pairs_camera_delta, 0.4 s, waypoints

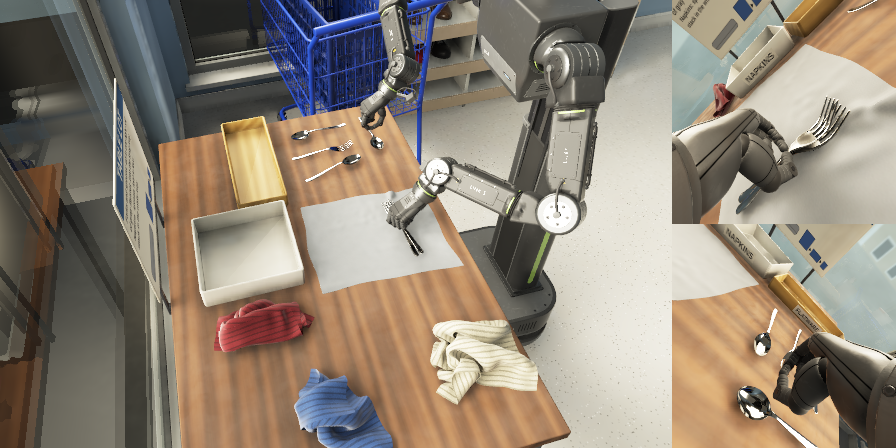R 109 -285 1652, 3 68 73, -95 25 -19, 0, tips 14 33 90, 16 42 91, 6 37 54, -8 36 48, -19 35 43. L 173 4 1473, 4 67 74, 95 -26 19, 0, tips 16 -31 90, 16 -45 92, 6 -38 54, -8 -35 49, -18 -34 44. Base. Camera 1906, -3 -67 -74

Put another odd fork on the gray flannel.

R: position x=+0 y=+0 z=+0 grip=+1 thumb thumb_x=+1 thumb_y=+4 thumb_z=-2 index index_x=+1 index_y=-4 index_z=-2 middle middle_x=+0 middle_y=+0 middle_z=+0 ring ring_x=+0 ring_y=+0 ring_z=+0 little little_x=+1 little_y=-1 little_z=+1 | L: position x=-1 y=+1 z=+1 rotation rx=+0.1 ry=+4.1 rz=+4.9 thumb thumb_x=+0 thumb_y=-5 thumb_z=-3 index index_x=+0 index_y=+3 index_z=-2 middle middle_x=+0 middle_y=+0 middle_z=+0 ring ring_x=+0 ring_y=+1 ring_z=+1 little little_x=+0 little_y=+0 little_z=+0 | base forward=+0 left=+0 turn_left=+0.0
